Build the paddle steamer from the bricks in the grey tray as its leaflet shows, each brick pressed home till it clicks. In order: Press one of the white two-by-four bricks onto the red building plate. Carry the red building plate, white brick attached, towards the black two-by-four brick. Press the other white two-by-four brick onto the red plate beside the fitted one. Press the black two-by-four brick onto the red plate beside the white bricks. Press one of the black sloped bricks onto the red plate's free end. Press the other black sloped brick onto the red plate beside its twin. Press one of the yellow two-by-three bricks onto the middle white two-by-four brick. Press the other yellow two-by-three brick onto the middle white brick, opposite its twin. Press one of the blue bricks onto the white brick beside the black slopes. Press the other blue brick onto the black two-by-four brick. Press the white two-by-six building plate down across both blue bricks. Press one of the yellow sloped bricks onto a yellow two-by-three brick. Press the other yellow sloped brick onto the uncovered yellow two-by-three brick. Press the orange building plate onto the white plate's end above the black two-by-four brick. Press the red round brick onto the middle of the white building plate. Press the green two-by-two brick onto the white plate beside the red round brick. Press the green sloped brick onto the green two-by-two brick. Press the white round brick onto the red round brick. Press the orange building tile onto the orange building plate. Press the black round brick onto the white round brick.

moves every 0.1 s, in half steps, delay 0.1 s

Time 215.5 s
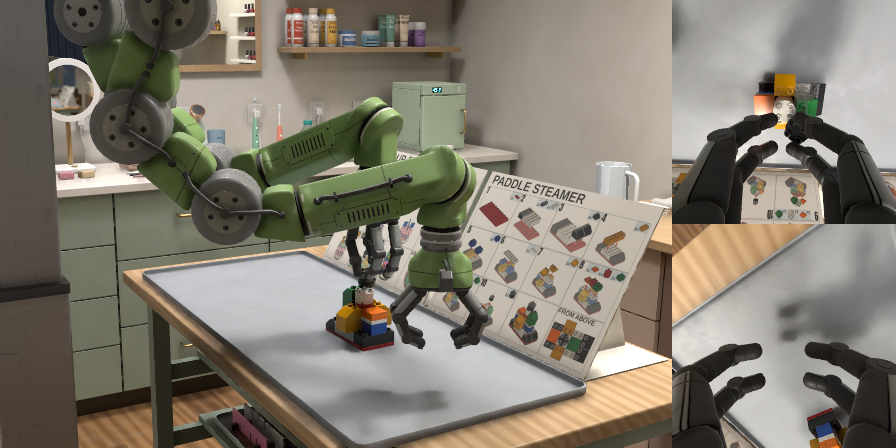C513 R537615547500600500400500499041t518471631i518529630m482528630r482472631e460562542 L515603605500600500449500586016t521518647i518485646m482486646r482510645e442562618

Le498480499
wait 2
L488496515t499499500i500498501m500498500r500506502
L477494532500502500500t499504500i500493501m500493500r500511502
L462490554501504498500t499509499i500488500m500488500r500517502
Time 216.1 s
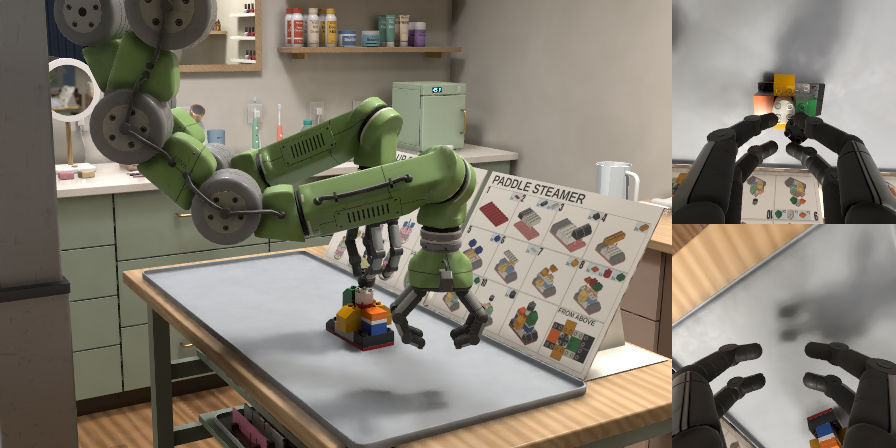C513 R537616547500600500400500499041t518471631i518529630m482528630r482472631e460562542 L514603607500600500449500586018t521518647i518485646m482485646r482512645e440563620

L448488572501504498500t499510499i500487500m500487500r500516501
L435492589500506500500t498507499i500491500r500514501
R497498501 L430498597499506502500t498504499r500511500
L427506600501506503500r500509500
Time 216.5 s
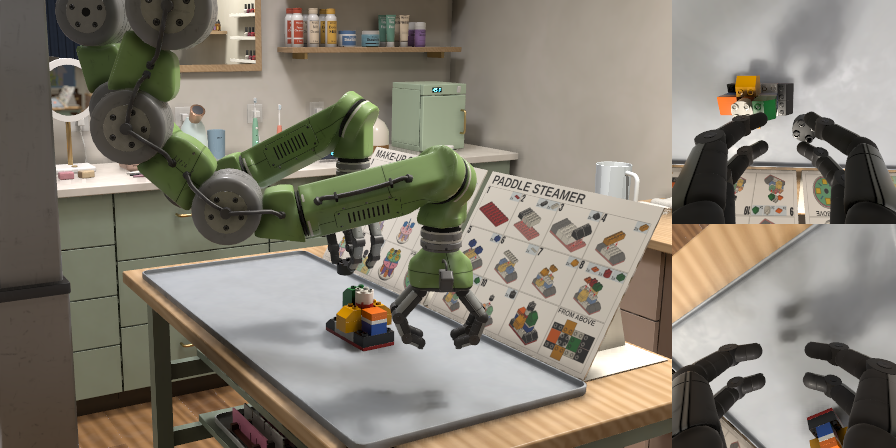C513 R537615547500600500400500499041t518471631i518529630m482528630r482472631e460562542 L503601623501600500452500588044t520532647i518472647m482472647r482526646e429567627

L428514603502506501500t498498500r500508501
L428518603502506501500t498494499i500507499m500507499r500496500
L428520603502506501500t498485497i500519495m500519495r500482496
L428522601502506501500t498476493i500530488m500530488r500471489
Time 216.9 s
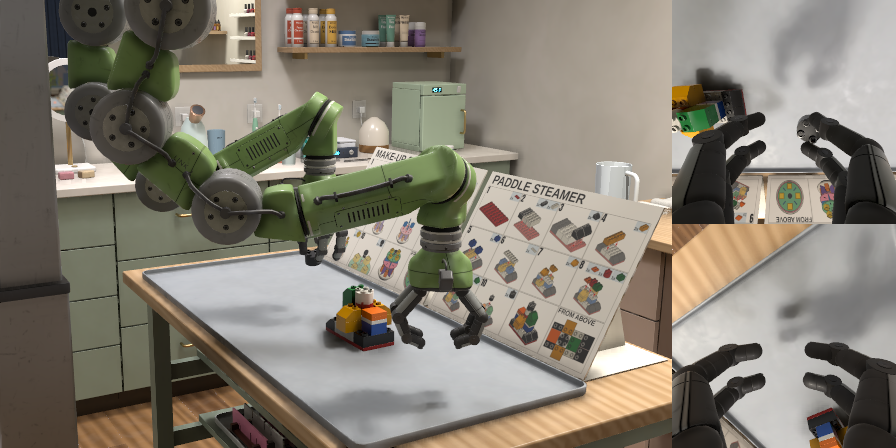C513 R537616547500600500400500499041t518471631i518529630m482528630r482472631e460562542 L488604645501600500456500590042t520533647i518474646m482474646r482525645e415570632

L428524603502506501500i500524491m500523491r500478492
L428526603502506501500t500507503i500484505m500485505r500516505
L428528603502506501500t500516506i500474509m500477508r500523508
L428528603502508501500r500521506
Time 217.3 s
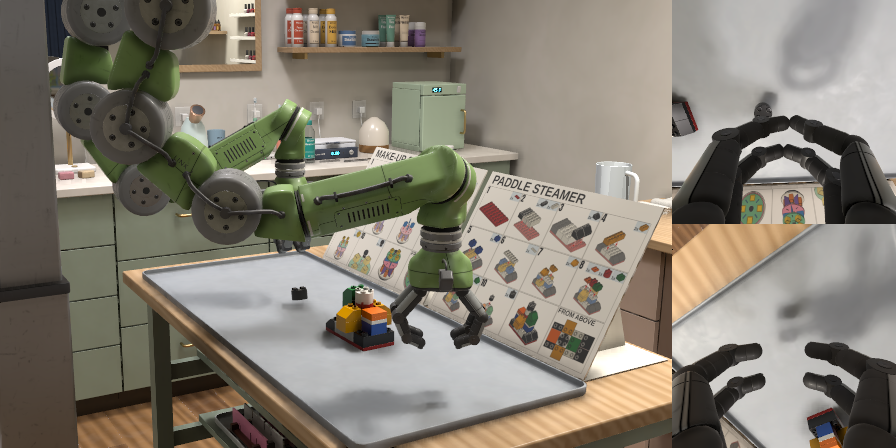C513 R537615547500600500400500499041t518471631i518529630m482528630r482472631e460562542 L473609666501600500460501592016t518520644i518488643m482486643r482514643e406572634

L428530601502508501500t500505501
L428530601502506501500
L429530599502506501500
L438528587
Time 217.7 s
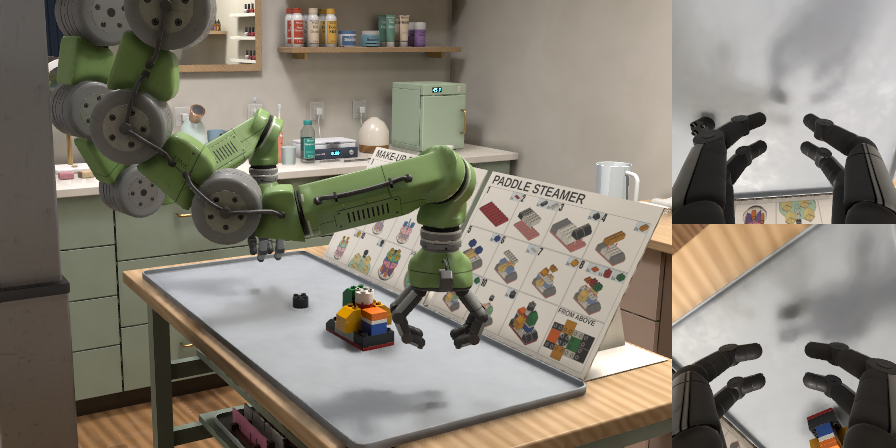C513 R537615547500600500400500499041t518471631i518529630m482528630r482472631e460562542 L458616687501600499465501594041t518529647i518472647m482471647r482529647e404573637

L450522573502504501500
L464514553
L477510532504502501500
L488504515
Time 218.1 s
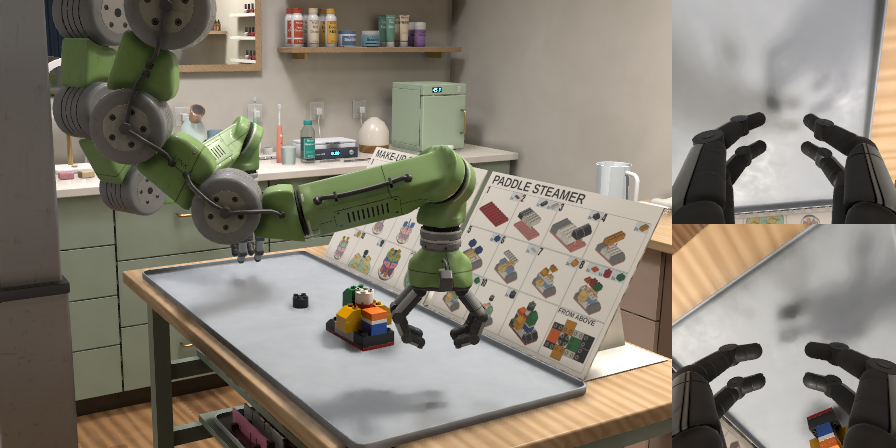C513 R537615547500600500400500499041t518471631i518529630m482528630r482472631e460562542 L449620701501600499467501595041t518529647i518471647m482471647r482529647e404573640

hold
L498498499500500500500
hold
hold
hold
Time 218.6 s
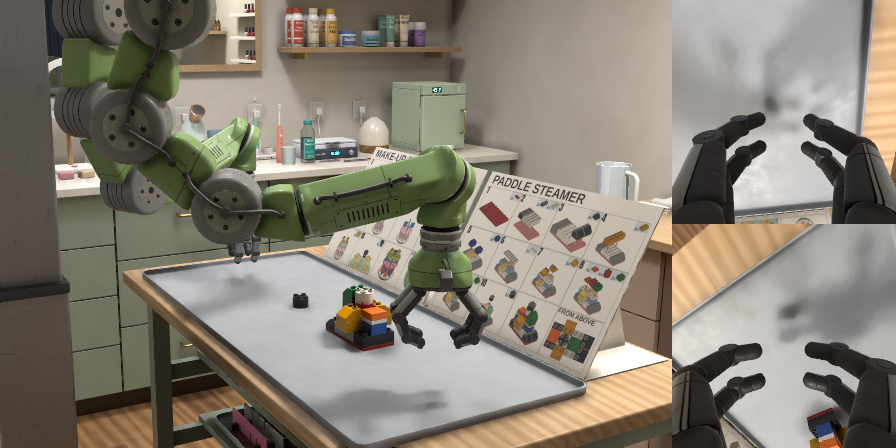C513 R537615547500600500400500499041t518471631i518529630m482528630r482472631e460562542 L448621702500600500468500595042t518529647i518471647m482471647r482529647e404573641

hold
hold
L498500499
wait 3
L510496487
L521494469500502500500
L535490449
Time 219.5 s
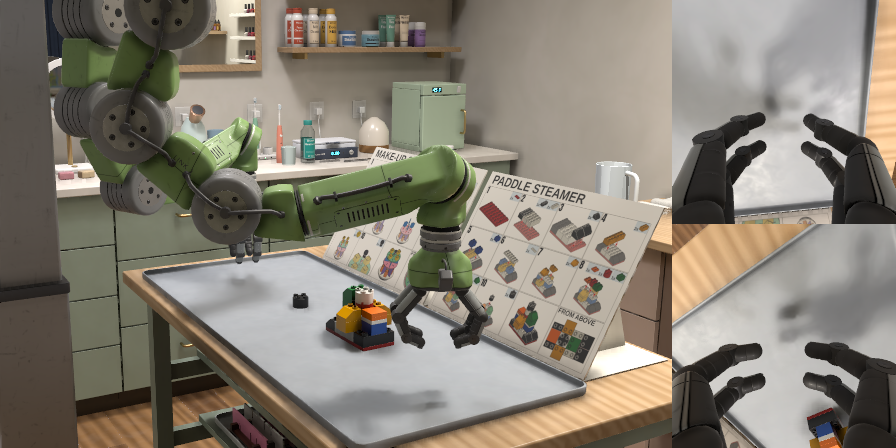C513 R537615547500600500400500499041t518471631i518529630m482528630r482472631e460562542 L450620700500600500468500595042t518529647i518471647m482471647r482529647e404573640

L548488431500504500500
L562488417
L568492408500504500500
L569496405498504499500
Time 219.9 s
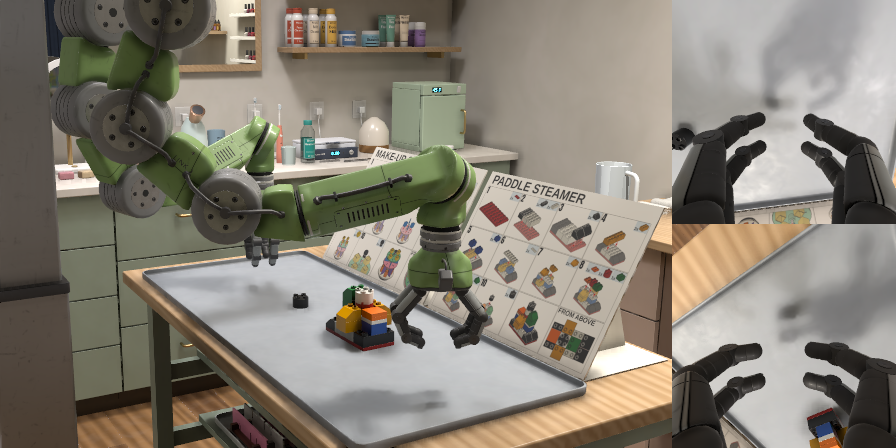C513 R537615547500600500400500499041t518471631i518529630m482528630r482472631e460562542 L463618683500600501470499596042t518529647i518471647m482471647r482529647e404574635

L569498405498504499500
L569502405499504497500
L569506405499504497500
L561510416498504499500
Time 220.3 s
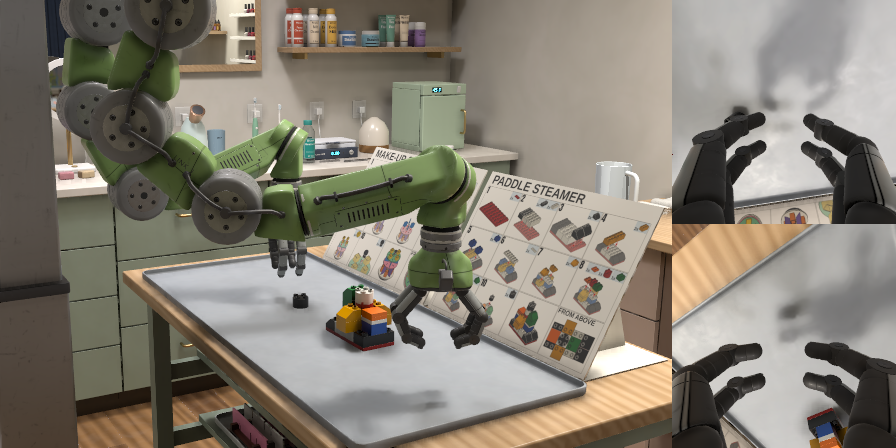C513 R537615547500600500400500499041t518471631i518529630m482528630r482472631e460562542 L478619663500600501473499596042t518529647i518471647m482471647r482529647e408574633

L548510433
L533508453
L522504470499502497500
L508502486
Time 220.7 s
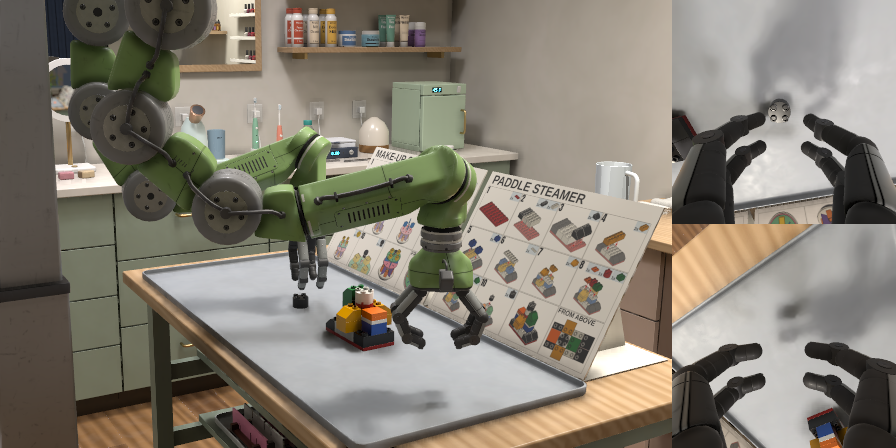C513 R537616547500600500400500499041t518471631i518529630m482528630r482472631e460562542 L486621652500600501475499597042t518529647i518471647m482471647r482529647e413574632

hold
L497498501
hold
hold
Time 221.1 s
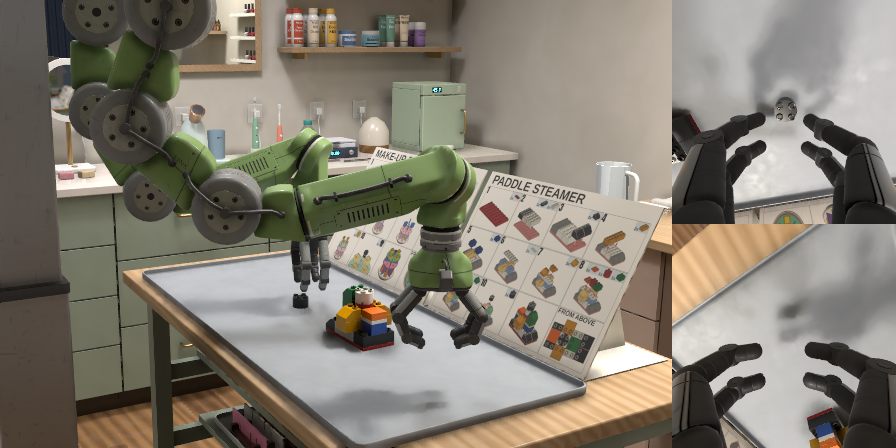C513 R537615547500600500400500499041t518471631i518529630m482528630r482472631e460562542 L486621651500600501475499597042t518529647i518471647m482471647r482529647e413574632

hold
L497510501
L497520503
L497528503
L497530501
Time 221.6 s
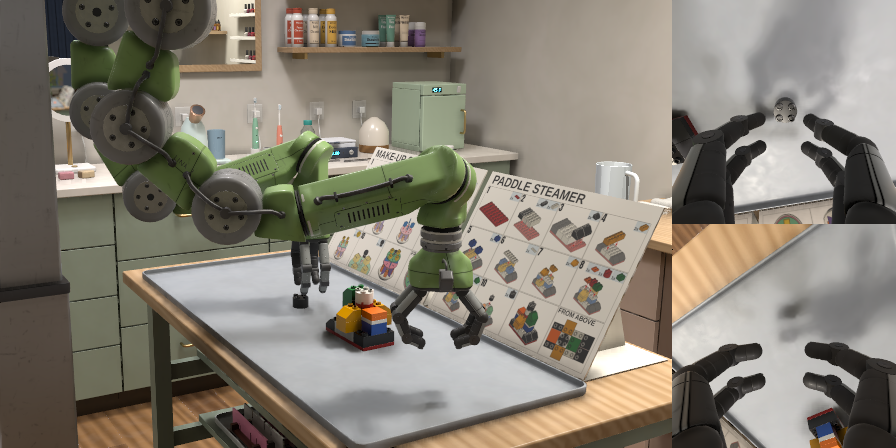C513 R537616547500600500400500499041t518471631i518529630m482528630r482472631e460562542 L486624652500600501475499597042t518529647i518471647m482471647r482529647e412574632

L497524501
L497514501
L498506499
hold
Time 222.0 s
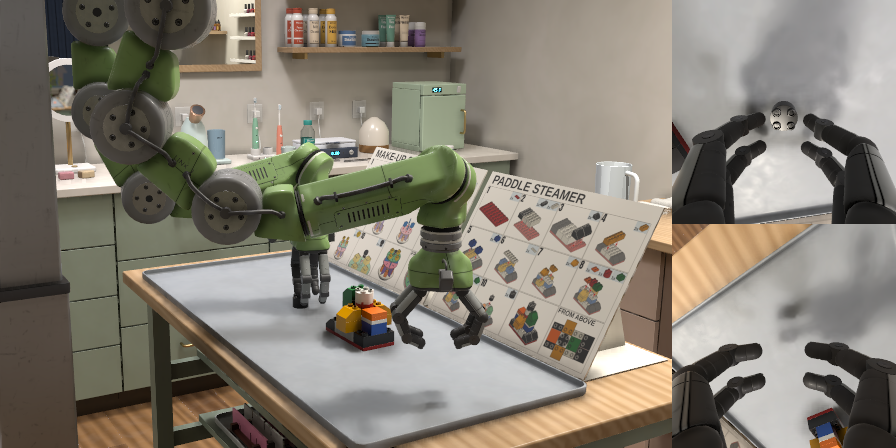C513 R537616547500600500400500499041t518471631i518529630m482528630r482472631e460562542 L486628652500600501475499597042t518529647i518471647m482471647r482529647e412575632

hold
hold
L497502501t500494500i500506500m500506500r500494500
Lt500488500i500512500m500512500r500489500
L498502499t500488500i500512500m500512500r500488500
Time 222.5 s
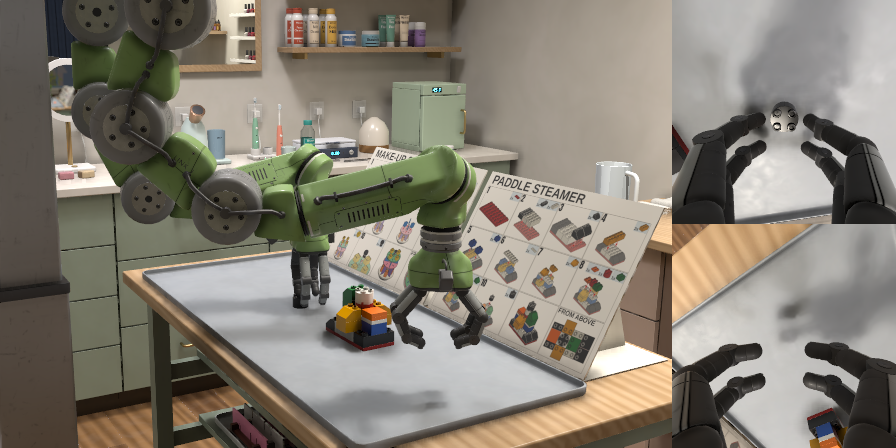C513 R537616547500600500400500499041t518471631i518529630m482528630r482472631e460562542 L486629652500600501475499597036t518526647i518474647m482474647r482526647e412575632

Lt500491497i500514496m500513496r500487496
Lt500479490i500531485m500528486r500472486
Lt500469482i500544472m500537475r500463475
Lt500470484i500541475m500526483r500474483
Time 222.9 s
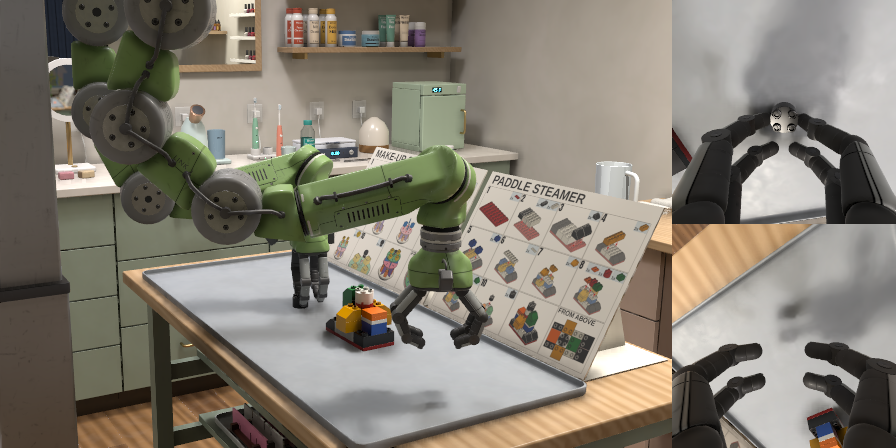C513 R537616547500600500400500499041t518471631i518529630m482528630r482472631e460562542 L486629652500600501475499597025t518520646i518479647m482495641r482506640e412575632

Lt500468484i500543474m500525485r500475485
Lt500467483i500546472m500527484r500473484
Lt500466482i500547470m500528482r500472482
L497492501t501467483i500546472m500527482r500473483
L499486497t501468484i500545473m500526483r500474483
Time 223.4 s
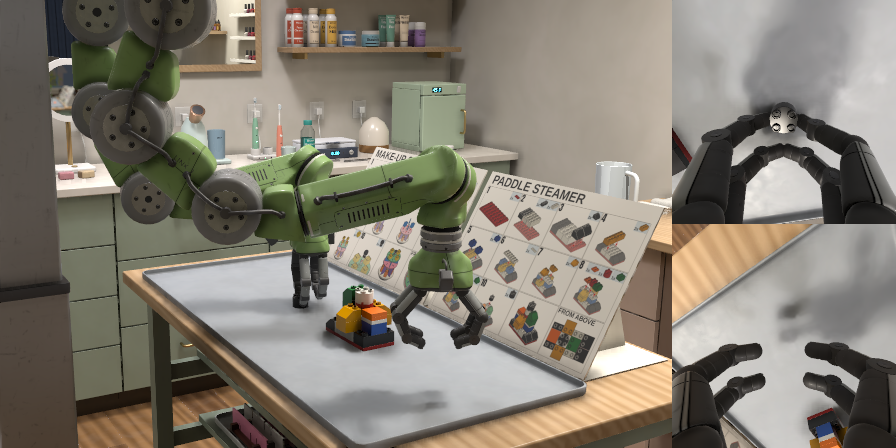C513 R537615547500600500400500499041t518471631i518529630m482528630r482472631e460562542 L486629652500600501475499597024t518520646i518479646m482495641r482505641e412575632

L507476483500498500500t500469485i500544475m500525484r500475485
L517464468500494500500t500470485i500543475m500524484r500476485
L534442445500490500500t500470486i500542477m500523486r500477486
L547422424500486500500t500471486i500541477m500522486
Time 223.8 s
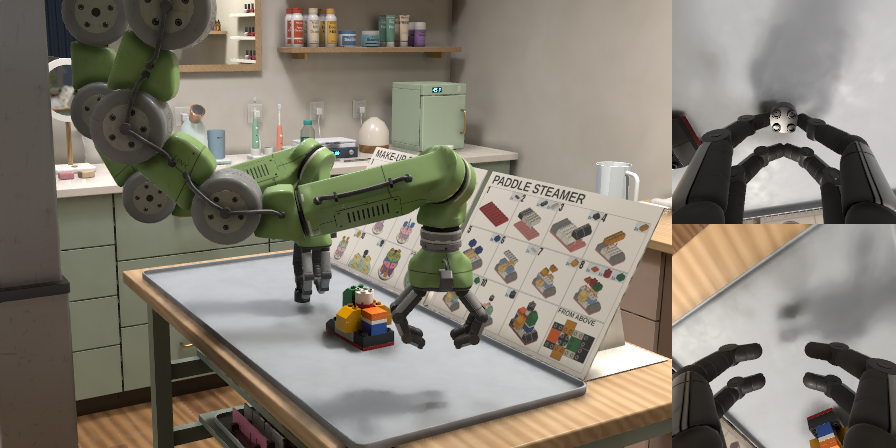C513 R537615547500600500400500499041t518471631i518529630m482528630r482472631e460562542 L488624649500600501473499596024t518520646i518479647m482495641r482505641e413574631

L558402407500484500500r500478487
L564396396498482499500t500472487i500540478m500522487
L568416391497480501500
L565448394497482501500
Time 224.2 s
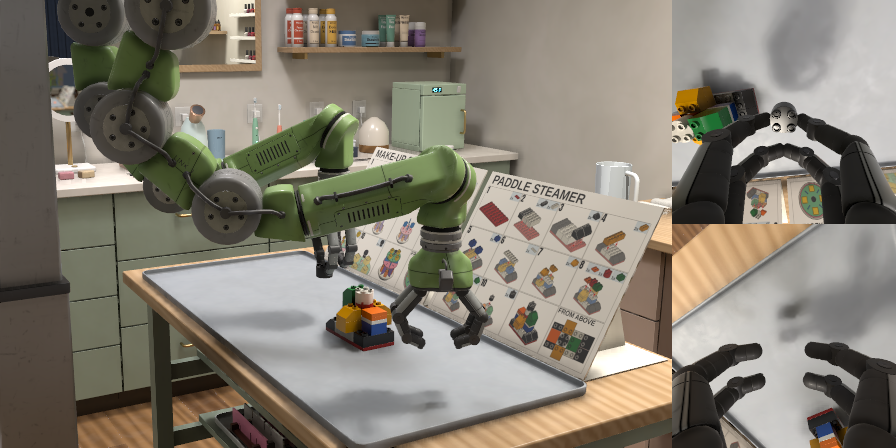C513 R537616547500600500400500499041t518471631i518529630m482528630r482472631e460562542 L502603627501600501460499592025t519520646i518479647m482495641r482505641e431565626

L555488408498484499500
L544518425498486499500i500539479m500521487r500479488
L530524450498490499500
L518516471
